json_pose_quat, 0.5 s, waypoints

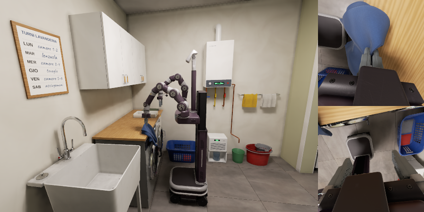R 352 -228 1123, 1 0 -100, 1 -100 0, 94. L 477 122 970, 5 18 -98, 100 0 5, 7. Base. Camera 70 1630 1484, 16 -97 -19, -99 -16 -3
{"right": {"position": [0.352, -0.228, 1.123], "rotation": [0.002, 1.000, 0.003, 0.003], "gripper": 0.094}, "left": {"position": [0.477, 0.122, 0.970], "rotation": [0.046, -0.701, -0.707, -0.081], "gripper": 0.007}, "base": [0.000, 0.000, 0.000]}

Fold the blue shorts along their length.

{"left": {"position": [0.519, 0.122, 0.959], "rotation": [0.026, -0.703, -0.704, -0.097], "gripper": 0.005}}
